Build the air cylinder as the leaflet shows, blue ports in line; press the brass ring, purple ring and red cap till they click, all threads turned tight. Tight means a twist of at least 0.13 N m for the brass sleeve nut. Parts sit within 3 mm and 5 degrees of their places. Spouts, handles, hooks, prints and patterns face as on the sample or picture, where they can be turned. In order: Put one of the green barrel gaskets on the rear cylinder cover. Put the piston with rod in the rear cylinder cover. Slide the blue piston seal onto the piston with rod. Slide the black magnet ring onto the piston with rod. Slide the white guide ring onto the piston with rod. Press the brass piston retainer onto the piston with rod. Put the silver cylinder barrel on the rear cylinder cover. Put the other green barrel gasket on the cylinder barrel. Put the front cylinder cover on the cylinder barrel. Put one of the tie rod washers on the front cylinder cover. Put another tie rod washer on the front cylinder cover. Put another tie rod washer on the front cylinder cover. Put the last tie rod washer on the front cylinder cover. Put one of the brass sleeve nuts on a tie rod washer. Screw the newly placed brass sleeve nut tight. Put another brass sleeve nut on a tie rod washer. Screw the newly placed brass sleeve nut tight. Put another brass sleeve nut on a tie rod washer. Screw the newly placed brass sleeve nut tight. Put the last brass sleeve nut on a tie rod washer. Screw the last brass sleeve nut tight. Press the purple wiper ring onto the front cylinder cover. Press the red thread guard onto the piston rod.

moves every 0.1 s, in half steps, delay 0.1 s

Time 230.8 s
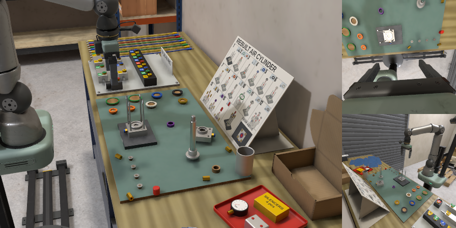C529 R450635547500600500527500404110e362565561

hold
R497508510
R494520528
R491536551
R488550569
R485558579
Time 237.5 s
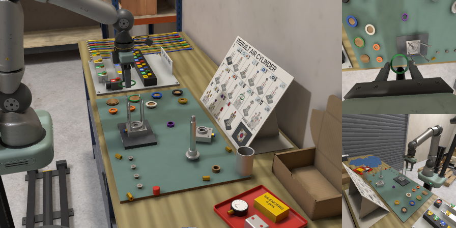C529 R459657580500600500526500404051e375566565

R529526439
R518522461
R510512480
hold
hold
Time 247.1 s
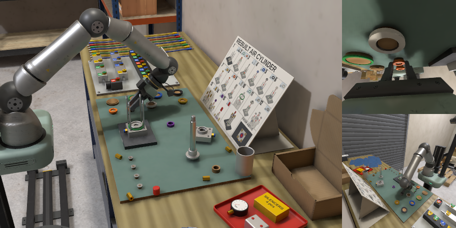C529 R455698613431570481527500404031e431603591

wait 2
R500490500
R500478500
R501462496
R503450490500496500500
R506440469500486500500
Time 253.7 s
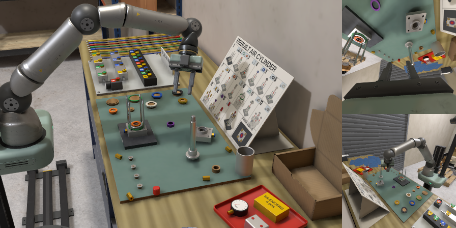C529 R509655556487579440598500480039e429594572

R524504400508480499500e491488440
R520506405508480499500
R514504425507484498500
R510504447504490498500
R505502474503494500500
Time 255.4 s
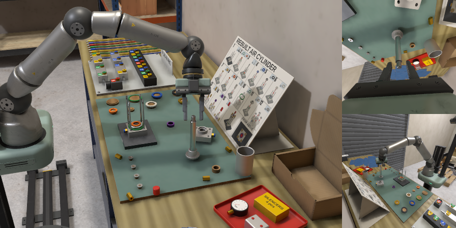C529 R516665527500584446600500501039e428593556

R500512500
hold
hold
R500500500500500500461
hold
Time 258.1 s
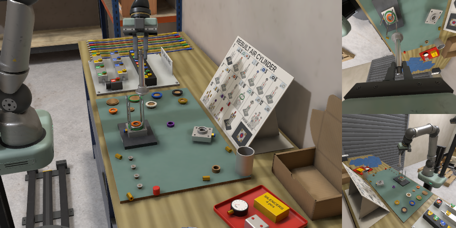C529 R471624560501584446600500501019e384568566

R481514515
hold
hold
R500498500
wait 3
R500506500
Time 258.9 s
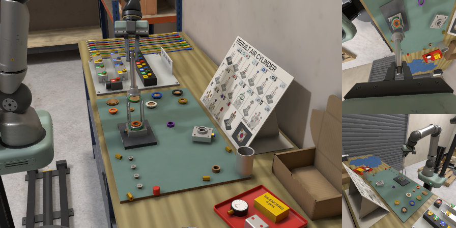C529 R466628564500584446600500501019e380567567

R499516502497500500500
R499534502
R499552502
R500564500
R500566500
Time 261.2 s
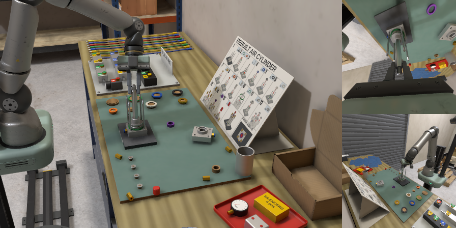C529 R466659564500584445600500501019e389569568

hold
R500498500
hold
hold
hold
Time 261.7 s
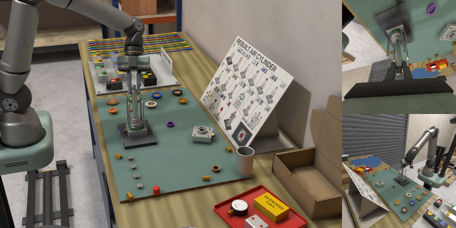C529 R466659564500584445600500501019e389569568

hold
hold
hold
R500500500500500500519
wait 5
R500480507
R501458516
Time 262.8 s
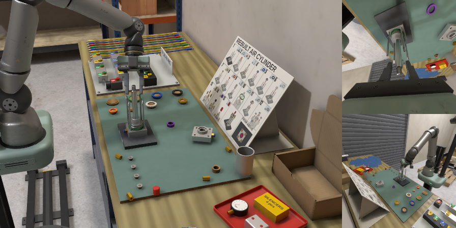C529 R466659564500584445600500501038e389569568

R503450535
R509460554
R512498573
R516538585
R519556590
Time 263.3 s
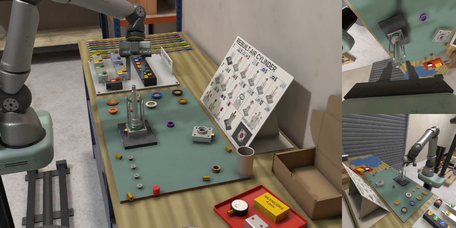C529 R467650576500584445600500501038e391570570

R519556587
R518556589
R518556589498500499500
R519556587
R519556587500500500523
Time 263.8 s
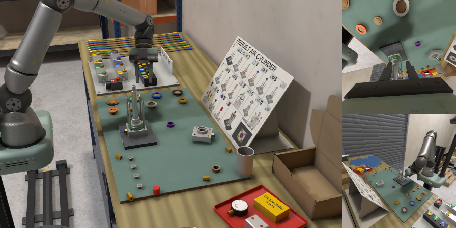C529 R472665601500583444600500500038e408580581

R519556587
R518556589500498500500
R518556589
R518556589500500500500
R517554586
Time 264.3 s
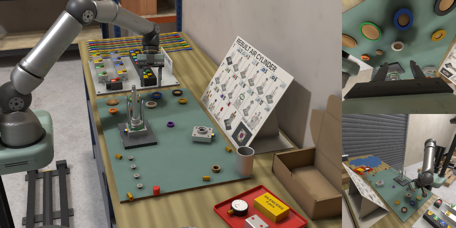C529 R477681626500583444600500501061e421595598

R516552581
R513542565
R510528546
R504514521
R501504506
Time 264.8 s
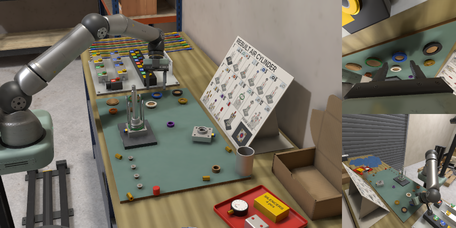C529 R481693645500583444600500501061e428614612

hold
hold
hold
R500500500498500499500
hold
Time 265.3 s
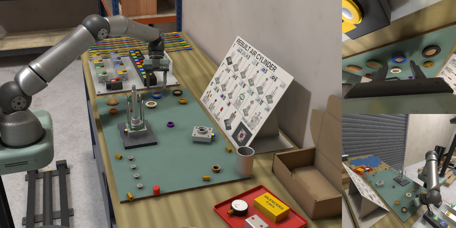C529 R482694646500583444600500501061e428614613

hold
R501500498
hold
R500502500
R502516501
R503530500
R503530500
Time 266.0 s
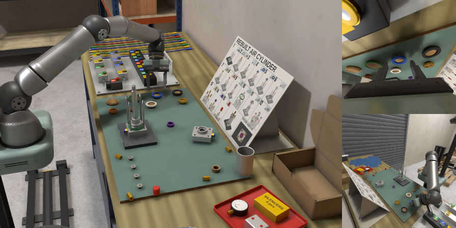C529 R482695646501582443600500501061e428615613

R501524498
R500514500
hold
hold
R500500500500500500478
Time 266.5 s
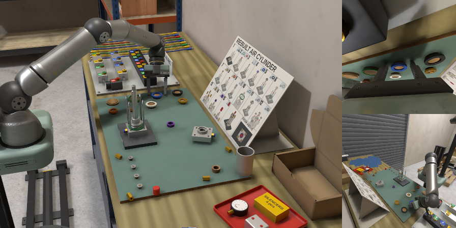C529 R482700646501582443600500501061e429618614

hold
hold
hold
hold
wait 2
R500492500
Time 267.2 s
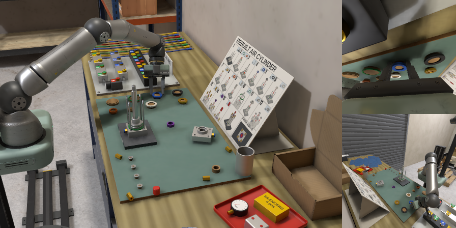C529 R482700646501582443600500501039e429618614

R498480499
R499462494
R498448486502502501500
R494444462500508500500
R489444441500512500500e492444451
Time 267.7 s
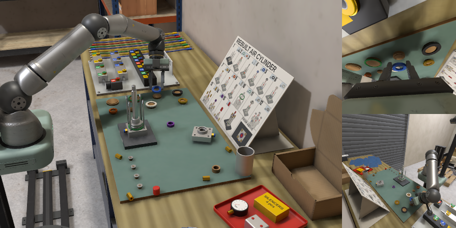C529 R482691643500583444600500499039e427613612

R486440429500514500500e489440441
R486438423499514502500
R484438422499516502500
R485440421500516500500
R485440421500516500500
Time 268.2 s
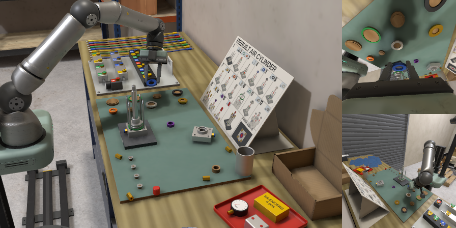C529 R478674623492583444599500486039e423597597

R486438423499516502500
R486440423499514502500
R486440423500514500500
R485442421500516500500
R485446418499516502500
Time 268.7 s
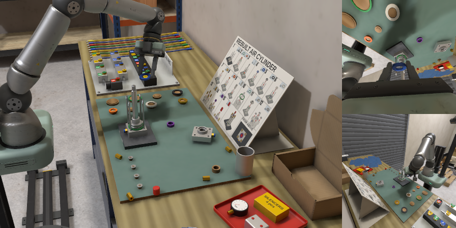C529 R473658601484583446596500472039e413584584

R483456414499516502500
R484468409500518500500
R483482407500518500500
R484494412500518500500
R487500432500514500500
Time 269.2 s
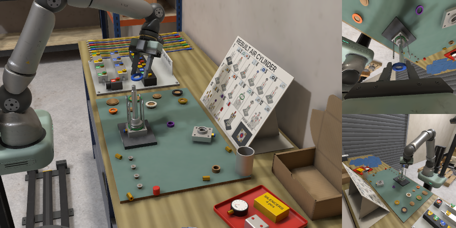C529 R469649577475583450590500456039e404576573

R491502453500508500500
R495502476497504500500
hold
R500502503500500500500
hold
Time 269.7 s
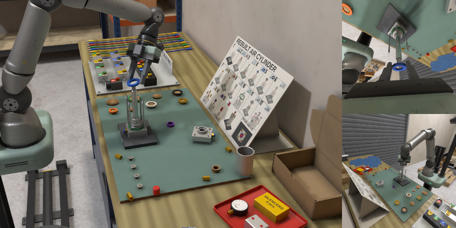C529 R467649568472582451587500451039e401574569

R500500500
hold
hold
R501506498
R500514497
R498524499
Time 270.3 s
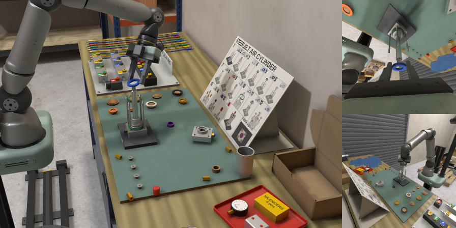C529 R467650568472583451587500451039e401574569

R500532500
R502536501
R500538500
R500548500
R500560500
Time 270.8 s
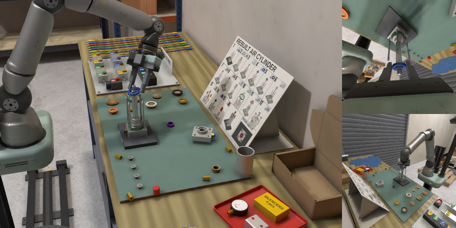C529 R467658568472582451587500451039e404576570

R500570500
R500572500
R502556501
R500536500
R500524500
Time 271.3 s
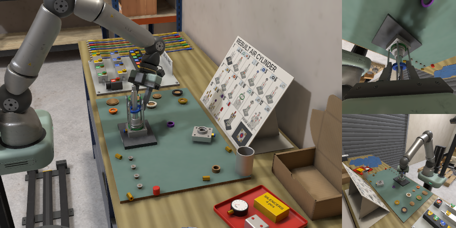C529 R467676568472582451587500451039e411580571

R500518500
R500514500
R500514500
R500516500
R500514500
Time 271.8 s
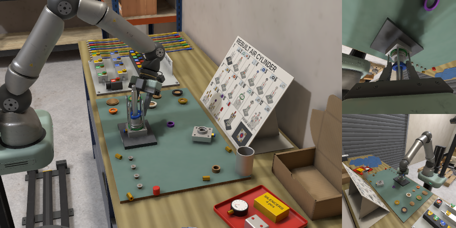C529 R467681568472583451587500451039e413581571

R500508500
hold
hold
R500500500500500500509
hold
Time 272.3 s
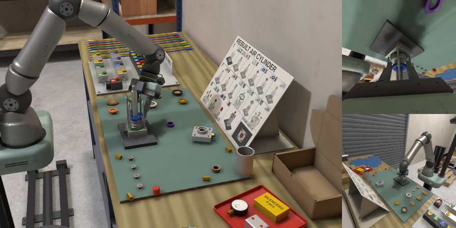C529 R467683568472583451587500451039e414582572

hold
hold
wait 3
R502488504
R506476512
R515466529
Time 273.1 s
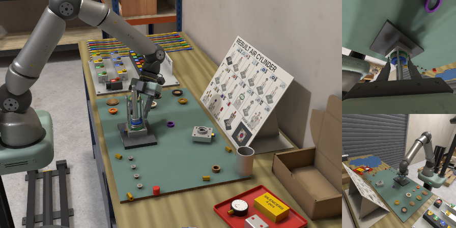C529 R467682568472582451587500451048e414582572

R526460548
R534462564500494500500
R537470574500488500500
R536494581500478500500
R534516584500470500500
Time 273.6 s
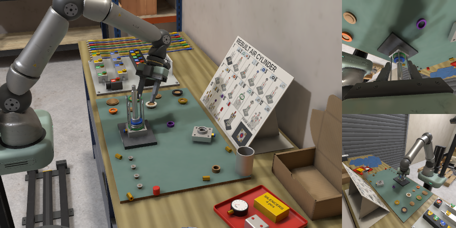C529 R475672582475583450589500455048e416584577

R532526583500466500500
R532528583500464500500
R532528583501464498500e525534537
R532528583501466498500
R534526581500466500500
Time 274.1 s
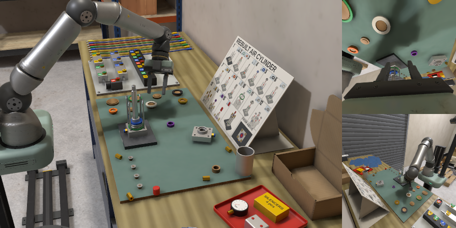C529 R484679606492583444599500485048e423593588

R532528583502466501513
R532528583503464500500
R532526583501464498500
R532526583501466498500
R534528581501466498500
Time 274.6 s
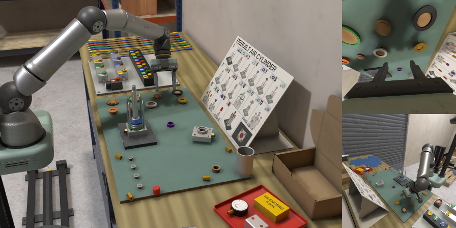C529 R493686629510583445598500519061e428604600

R532526580500466500500
R530524579500466500500
R525520562501474498500
R516514542501482498500
R509508522
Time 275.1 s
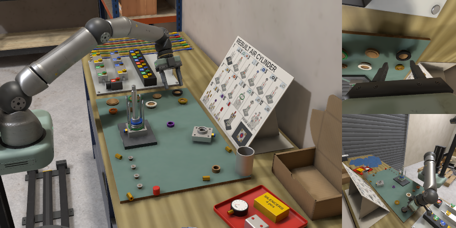C529 R502693650526583451588500547061e430618612

R502502507500496500500
hold
hold
hold
hold
hold
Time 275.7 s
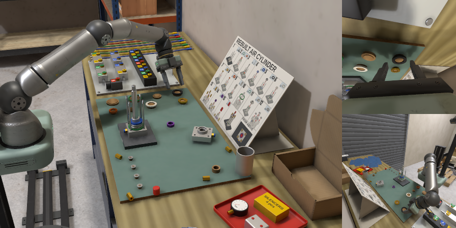C529 R503694652528583452586500551061e430619614

R503516500
R503532500500500500497
R503532500
R500524500500500500497
R500514500
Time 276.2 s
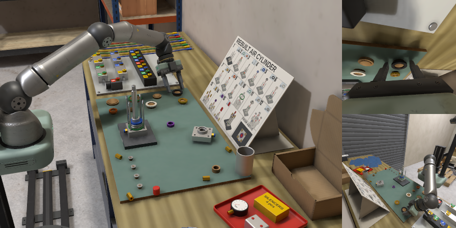C529 R503699652528583452586500551055e431622614

R500504500500500500497
hold
R500500500500500500497
hold
R500500500500500500497
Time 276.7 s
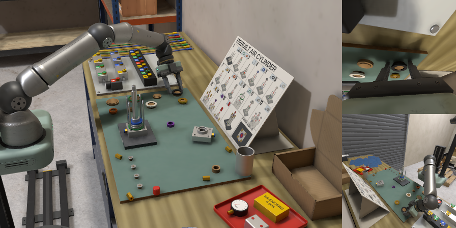C529 R503700652528583452586500551049e431623615

hold
R500500500500500500497
hold
hold
R500500500500500500496
R500500500500500500509
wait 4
R500488500
R500476497
R497458490500504500500
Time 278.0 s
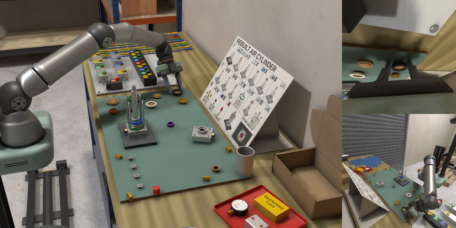C529 R503699652528583452586500551046e431622615

R491446478500508500500
R480440454500516500500
R469442431500526500500
R466442419500530500500e487434445
R465440418499530502500
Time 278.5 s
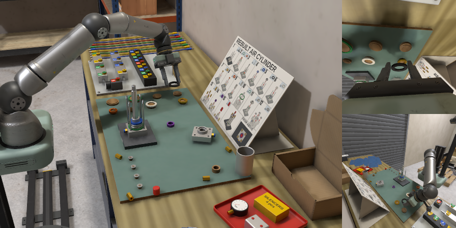C529 R499685642523583449592500540046e428610608

R463440416499530502500
R463440416499530502500
R464440415499530502500
R466440416500530500500
R465440418500530500500
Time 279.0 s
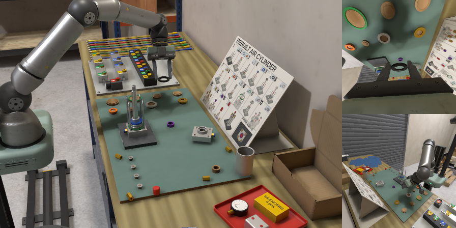C529 R489669619507583445599500513046e421593593

R463440416499530502500
R464444415499532502500
R463448414497532500500
R461458410497532500500
R461470407499534502500
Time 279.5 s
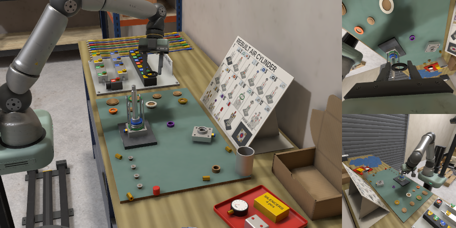C529 R479653596491583445599500483046e411581580

R461484402500536500500
R461494407500534500500
R468500427499526502500
R479504451499518502500
R489504474
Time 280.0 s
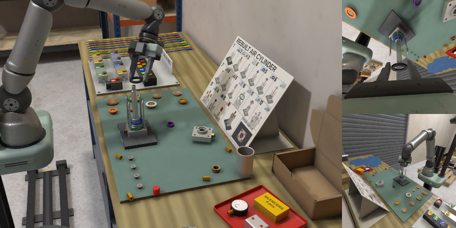C529 R468649571474583450589500454046e402574571

hold
hold
hold
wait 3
R500506500500500500490
R500514500
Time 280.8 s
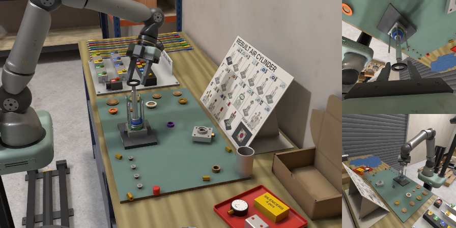C529 R467649568472582451587500451046e401574570

R500522500
R500530500
R502534501
R500534500
R500538500
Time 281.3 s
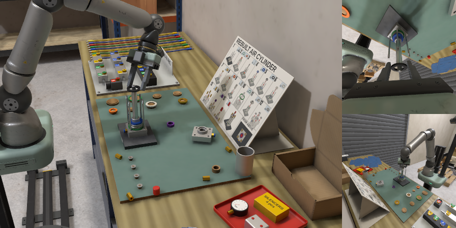C529 R467656568472582451587500451045e403575570

R500546500
R502560501
R502570501
R500570500
R500564500
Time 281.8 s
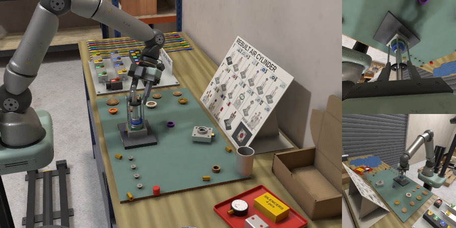C529 R467671568472582450587500451044e409578571

R500546500
R502526501
R499516502
R500514500
R500514500
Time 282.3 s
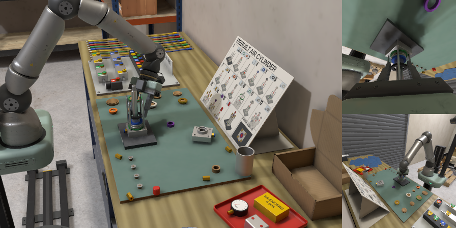C529 R467682568472582451587500451044e414581572

R500514500
R500514500
R500512500
R500508500
hold
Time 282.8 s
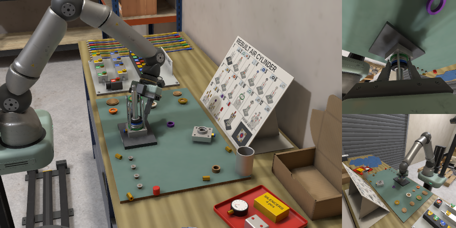C529 R467686568472582451587500451044e416583572

hold
R500500500500500500510
R500500500500500500506
hold
hold
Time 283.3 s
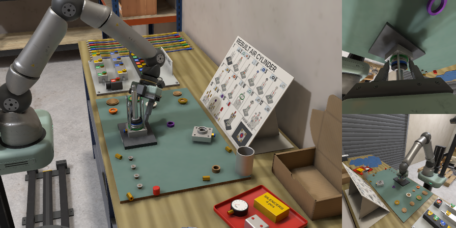C529 R467686568472582451587500451050e416583572

hold
hold
R502488507
R508474516
R519460535e500502503
R530456553
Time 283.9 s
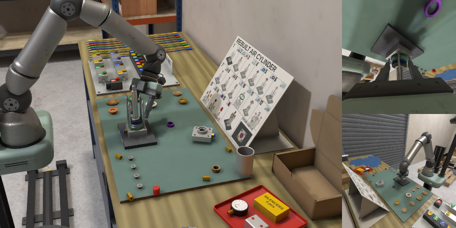C529 R468682570472582451587500451050e415582573

R530468573
R525490589
R517516596
R511536597501500498500
R510544599
